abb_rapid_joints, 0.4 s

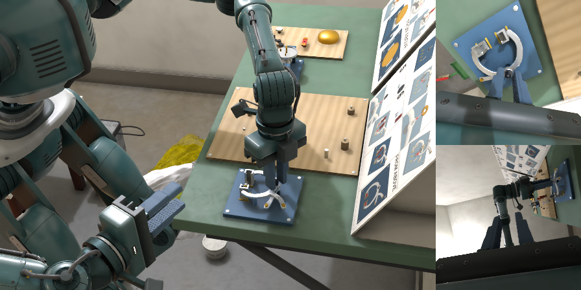R joints 76 72 -92 92 5 58 -18, 487 -231 994, 22 97 1, 0 1 -100, 25. L joints 88 10 -100 66 93 -80 27, 542 28 829, 0 -1 -100, 47 88 -1, 17. Torso joints 325. Base. Camera 892 -768 1641, -39 66 -64, 89 45 -8
T_ROB_R: MoveAbsJ [75.8,71.7,-91.5,91.5,5.3,58.0,-17.8], vmax, fine, tool0;
T_ROB_R: g_MoveTo 25.4;
T_ROB_L: MoveAbsJ [88.3,10.0,-99.6,65.8,92.9,-79.7,27.3], vmax, fine, tool0;
T_ROB_L: g_MoveTo 17.1;
Set_torso [324.6];
Set_base [0.0,0.0,0.0];

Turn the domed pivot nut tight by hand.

T_ROB_R: MoveAbsJ [75.6,71.6,-91.6,91.4,5.4,58.0,-18.1], vmax, fine, tool0;
T_ROB_L: MoveAbsJ [88.1,10.2,-99.7,65.9,92.9,-79.3,78.2], vmax, fine, tool0;
Set_torso [325.9];
Set_base [0.0,-0.1,0.0];
